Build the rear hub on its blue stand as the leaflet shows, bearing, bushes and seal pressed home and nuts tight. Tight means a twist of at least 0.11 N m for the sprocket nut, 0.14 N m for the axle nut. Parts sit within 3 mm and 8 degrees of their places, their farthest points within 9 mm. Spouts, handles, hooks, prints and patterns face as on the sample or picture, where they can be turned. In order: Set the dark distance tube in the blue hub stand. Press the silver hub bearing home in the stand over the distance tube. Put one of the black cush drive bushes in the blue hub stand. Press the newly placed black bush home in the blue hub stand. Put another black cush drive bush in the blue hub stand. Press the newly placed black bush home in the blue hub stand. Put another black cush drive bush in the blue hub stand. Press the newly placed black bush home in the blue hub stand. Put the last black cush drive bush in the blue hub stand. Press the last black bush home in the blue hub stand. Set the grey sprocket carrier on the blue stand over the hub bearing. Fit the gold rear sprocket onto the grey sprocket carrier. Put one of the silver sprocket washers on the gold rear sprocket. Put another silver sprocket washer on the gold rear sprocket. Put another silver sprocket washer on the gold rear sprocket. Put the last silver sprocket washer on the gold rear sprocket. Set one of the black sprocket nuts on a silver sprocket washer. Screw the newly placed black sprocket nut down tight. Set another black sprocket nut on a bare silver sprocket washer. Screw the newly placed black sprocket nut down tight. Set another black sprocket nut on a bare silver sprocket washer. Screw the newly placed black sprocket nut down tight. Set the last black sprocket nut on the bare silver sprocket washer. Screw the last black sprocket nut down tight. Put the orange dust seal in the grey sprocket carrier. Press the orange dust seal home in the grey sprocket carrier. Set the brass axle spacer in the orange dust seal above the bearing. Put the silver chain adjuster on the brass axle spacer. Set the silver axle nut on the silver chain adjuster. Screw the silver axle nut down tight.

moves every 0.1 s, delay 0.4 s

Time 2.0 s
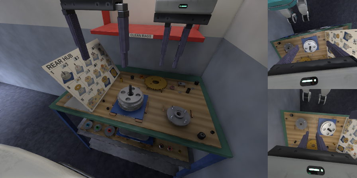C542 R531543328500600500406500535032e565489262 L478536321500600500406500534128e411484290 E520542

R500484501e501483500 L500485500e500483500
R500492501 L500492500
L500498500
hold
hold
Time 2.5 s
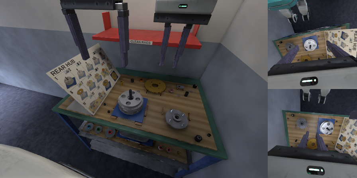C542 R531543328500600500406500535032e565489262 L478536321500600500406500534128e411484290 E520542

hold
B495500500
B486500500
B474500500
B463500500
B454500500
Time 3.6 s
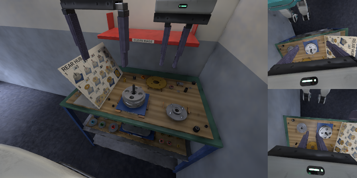C542 R531543328500600499406500535032e563489259 L478536321500600500406500534128e410484287 E520542

B441500500
B446500500
B453500500
B462500500
R501501501 B472500500
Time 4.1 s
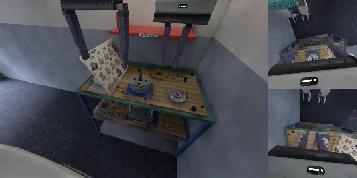C542 R531543328500600500406500535032e564489259 L478536321500600500406500534128e410484287 E520542

B483500500
B494500501
B502500505
B506500511
B508500519
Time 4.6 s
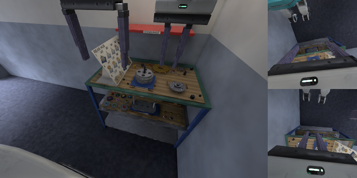C542 R532543328500600500406500535032e565489262 L478536321500600500406500534128e411484290 E520542

B510500527
R499500500 L499500500 B512500534
B515501541
R499500501 B518501547
B520501553
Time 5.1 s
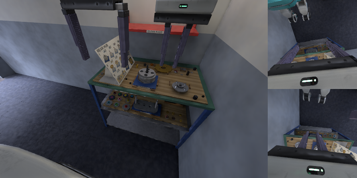C542 R532543328500600500406500535032e564489263 L478536321500600500406500534128e410484290 E520542

B522501559
L499500500 B524502564
R499500500 B526502568
B528502572
B529502575
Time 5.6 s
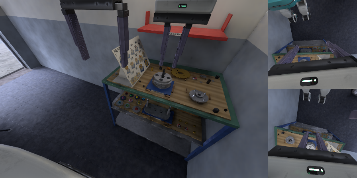C542 R531543328500600500406500535032e564489262 L478536321500600500406500534128e411484290 E520542

B529502578
B530502580
R499500500 B531502580
B531502580
B531502581
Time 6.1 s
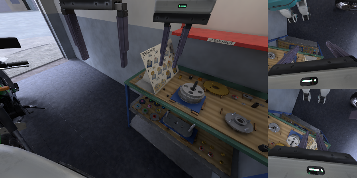C542 R531543328500600500406500535032e563489266 L478536321500600500406500534128e409484289 E520542

B530502580
B529503578
B529503575
B528502572
B526501568
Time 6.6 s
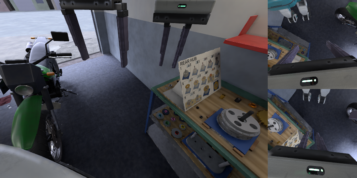C542 R531543328500600500406500535032e563489266 L478536321500600500406500534128e409484289 E520542

B524501564
B522501559
R500500500 B520501553
B518501547
B516501541
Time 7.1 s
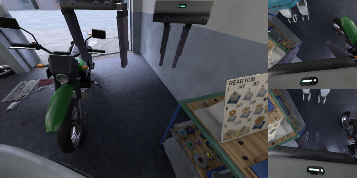C542 R531543328500600499406500535032e563489265 L478536321500600500406500534128e409484289 E520542

B513500534
R501500500 B510500527
L501500499 B507500519
B504500512
R501500499 L501500500 B502500504
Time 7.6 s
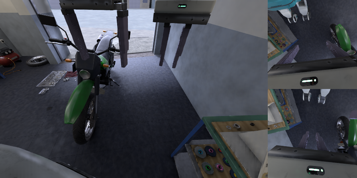C542 R531543328500600500406500535032e564489263 L478536321500600500406500534128e410484290 E520542

B502500496
B503500488
B506500480
B509500472
L501500500 B511500464
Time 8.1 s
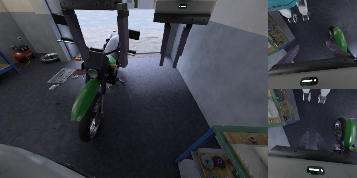C542 R532543328500600500406500535032e565489262 L478536321500600500406500534128e411484290 E520542

B513499456
L501500500 B516499449
R501500500 B518499444
B519499438
R501500500 L501500500 B520499433
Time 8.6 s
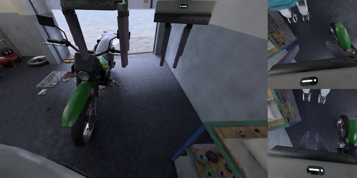C542 R532543328500600500406500535032e567489261 L478536321500600500406500534128e413484292 E520542

B521499429
B522498425
B523498423
B524498421
B524499420
